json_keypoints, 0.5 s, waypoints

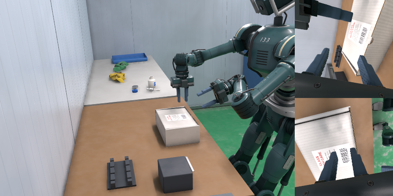R 477 -68 164, 0 2 -100, -100 -3 0, 27. L 396 3 176, 94 3 -34, -34 0 -94, 60. Base. Camera 804 1283 687, -10 -93 -34, -99 13 -6
{"right": {"points": [476.2, -69.8, 284.4, 500.1, -66.9, 164.5, 453.0, -68.5, 164.3]}, "left": {"points": [283.3, -1.0, 217.4, 382.2, 3.2, 138.6, 409.7, 2.9, 213.8]}, "base": [0.0, 0.0, 0.000]}

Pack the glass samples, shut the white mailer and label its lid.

{"right": {"points": [467.8, -119.1, 316.3, 512.1, -115.4, 196.1, 422.0, -118.6, 196.6]}, "left": {"points": [283.3, -0.7, 217.3, 382.1, 3.5, 138.5, 409.7, 3.3, 213.7]}, "base": [0.1, 0.0, 0.000]}
